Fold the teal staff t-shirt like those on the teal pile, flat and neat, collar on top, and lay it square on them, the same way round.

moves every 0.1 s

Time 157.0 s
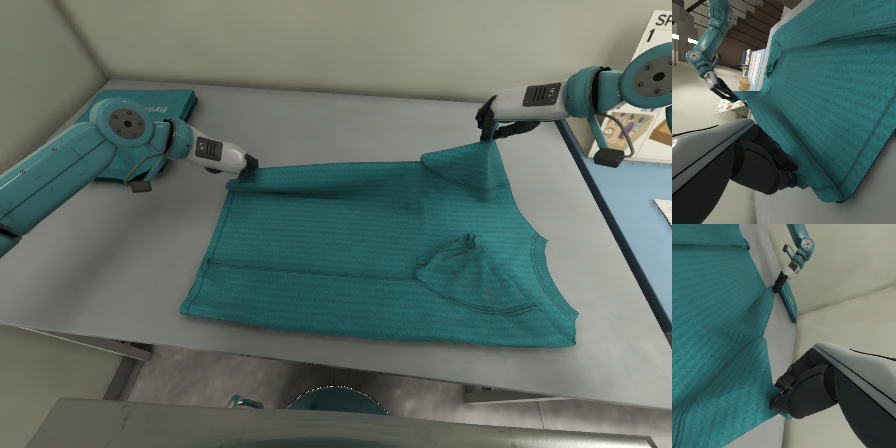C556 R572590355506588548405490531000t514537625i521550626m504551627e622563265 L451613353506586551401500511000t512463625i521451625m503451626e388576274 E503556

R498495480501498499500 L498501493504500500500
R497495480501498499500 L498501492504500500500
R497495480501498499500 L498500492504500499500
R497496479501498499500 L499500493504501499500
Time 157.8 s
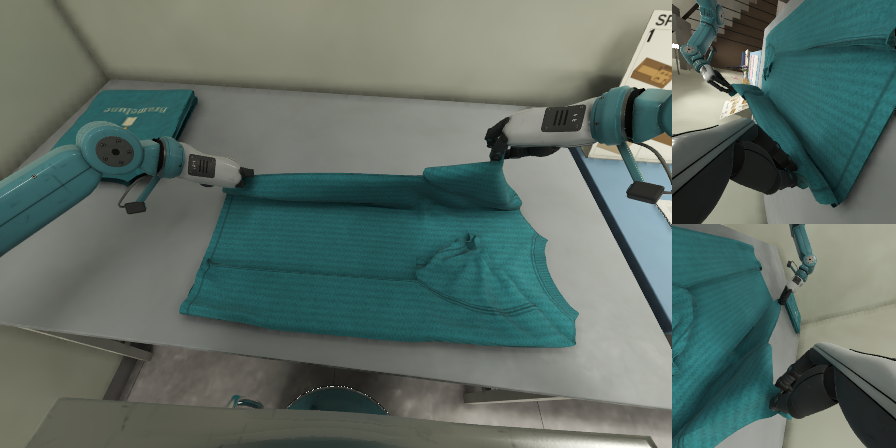C556 R570587338506586551404492526000t514537625i521550626m504551627e629559252 L450613347507580560401500511000t512463625i521451625m503451626e382576266 E503556

R498502481501498499500 L499502494503500499500
R498504482501498499500 L498502494503500499500
R498505482501498499500 L498502495503500500500
R498506482 L499503495502500500500
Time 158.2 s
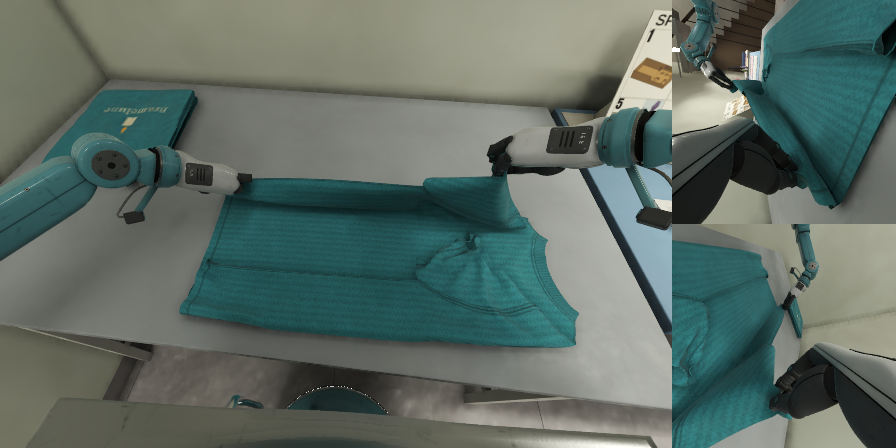C556 R569588331506585553403492523000t514537625i521550626m504551627e632557246 L449614345507577563401500511000t512463625i521451625m503451626e380575263 E503556

R498507483500498499500 L499503495502500500500
R498507484500498499500 L499503496503500500500
R498508484 L499503496503500500500
R498508484501499499500 L499503496502500500500
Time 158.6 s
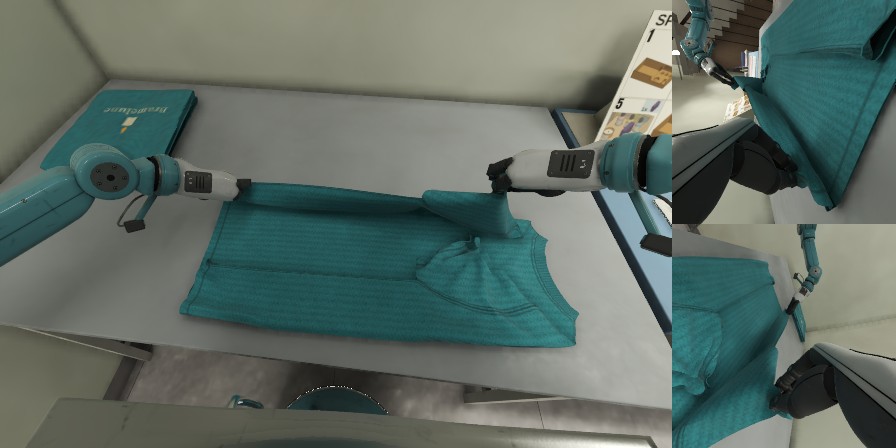C556 R568591324506585553403493522000t514537625i521550626m504551627e634554240 L449615343507575566401500511000t512463625i521451625m503451626e379575260 E503556

R499508485501498499500 L499503496502500500500
R499508487501498499500 L500503496503500499500
R499508488 L500503496
R499509488500499499500 L499503497502500500500
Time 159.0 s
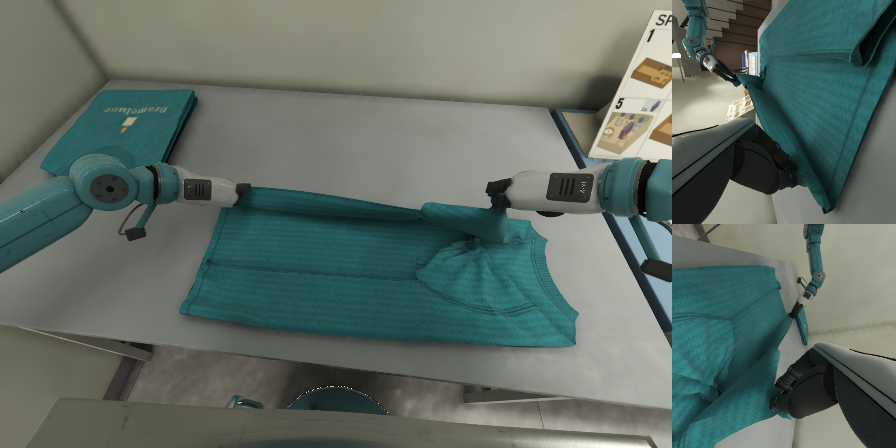C556 R568595319506584555402494519000t514537625i521551626m504551627e635551236 L449616342508573568401500511000t512463625i521451625m503451626e378575258 E503556

R499510488500499499500 L499502498502500500500
R499510489501499499500 L500503497502500500500
R498510490501499499500 L500503497502500500500
R499510491501498499500 L499503498502500500500
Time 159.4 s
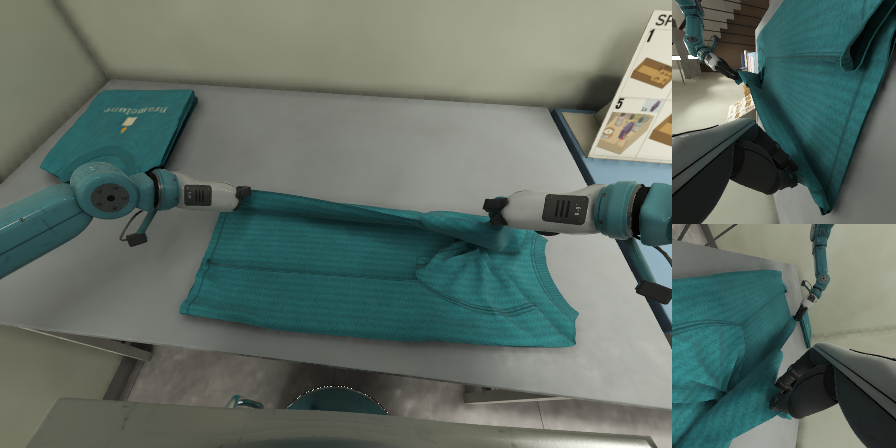C556 R567599313506583556402496518000t514537625i521551626m504551627e636549233 L449618341508570571401500511000t512463625i521451625m503451626e377575256 E503556

R499511492 L499503498502500500500
R499510492500499499500 L500502498502500500500
R499510492500499499500 L500502498502500500500
R499510493 L500502498502500500500
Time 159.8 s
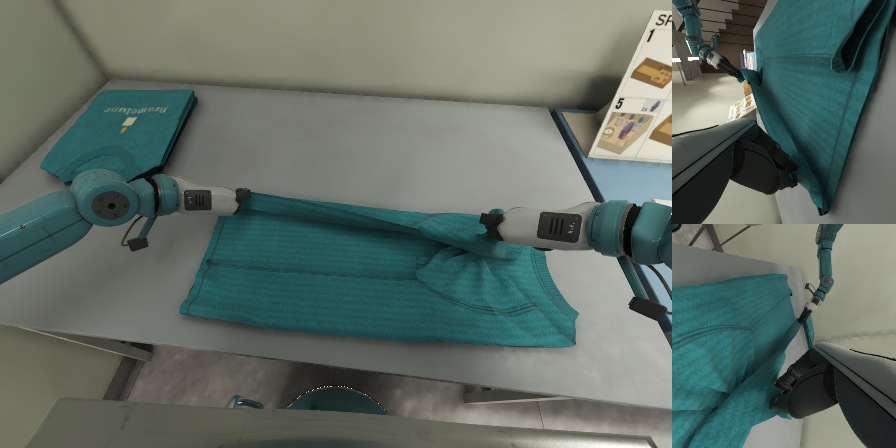C556 R567603311506582556401497516000t514537625i521551626m504551627e636549231 L449618340508568572401500511000t512463625i521451625m503451626e377575255 E503556

R499510494501499499500 L500502498
R499508495 L500502499501500499500
R500504496
R500502498
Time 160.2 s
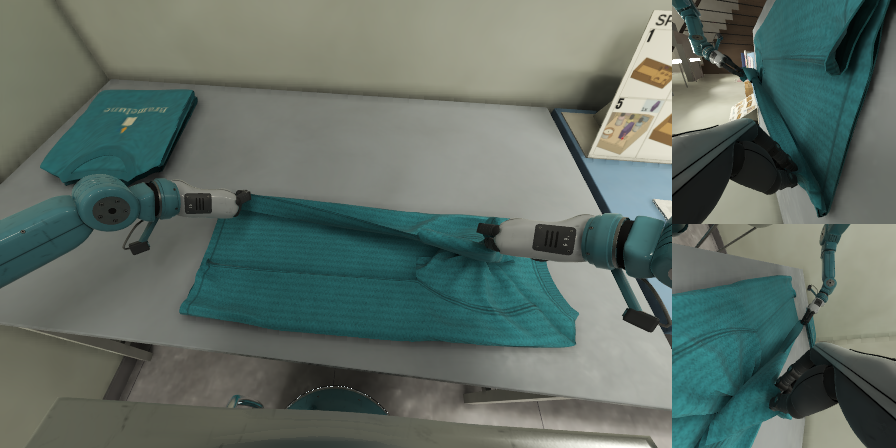C556 R567606308507582557401497515000t514537625i521551626m504551627e636548230 L449619339508567574401501511000t512463625i521451625m503451626e376575254 E503556

hold
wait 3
R500500499
R500501497 L499501500
R500502494 L499501499501500500500
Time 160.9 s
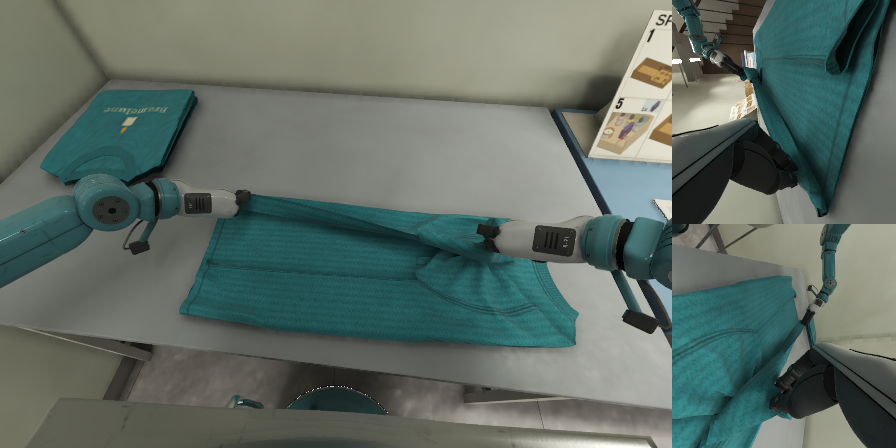C556 R566607308507582557401497515000t514537625i521551626m504551627e636548230 L449619339508567574401501511000t512463625i521451625m503451626e376575254 E503556

R500503493
R499503493500499500500 L500501499
R499503493
R499504493 L500502499501500501500
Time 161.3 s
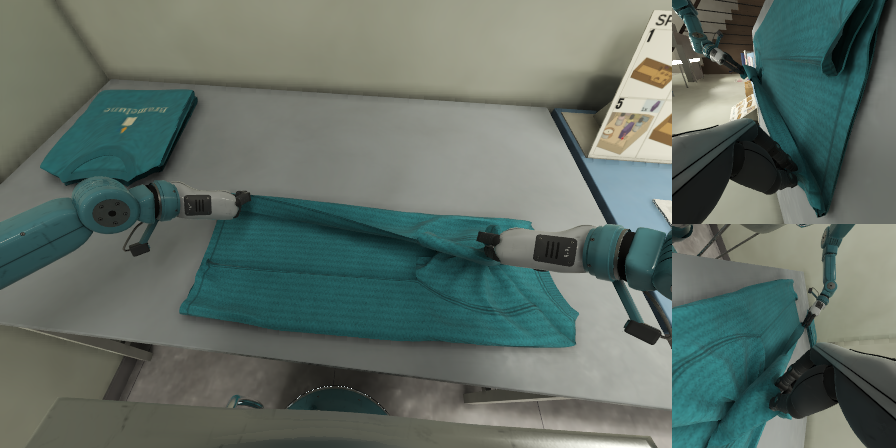C556 R566608305506582557401497515000t514537625i521551626m504551627e636546228 L449620339509567574401500511000t512463625i521451625m503451626e376575254 E503556

R500505493
R500505493500499499500 L500501499
R499505493 L499501499
R499505493 L499501499501500500500
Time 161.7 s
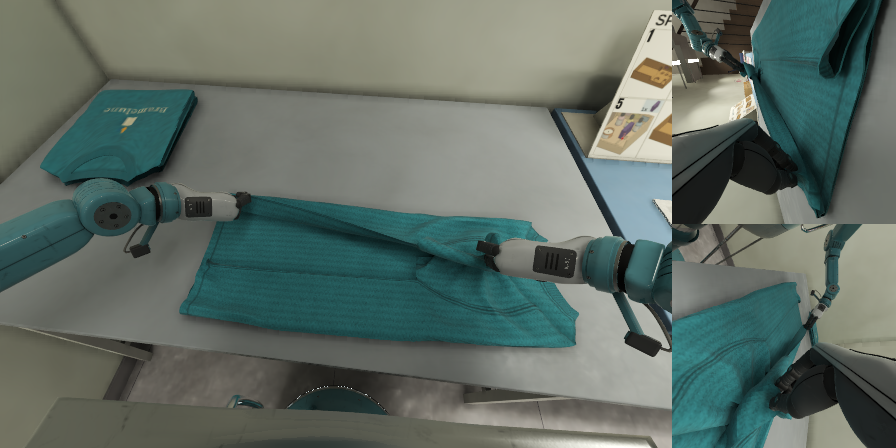C556 R566610302506582557401498514000t514537625i521551626m504551627e636545227 L449620339508566575401500511000t512463625i521451625m503451626e376575253 E503556

R499506493 L499501500
R499506493 L499501500
R499507493500499499500 L500501499501500500500
R500507494 L500501499
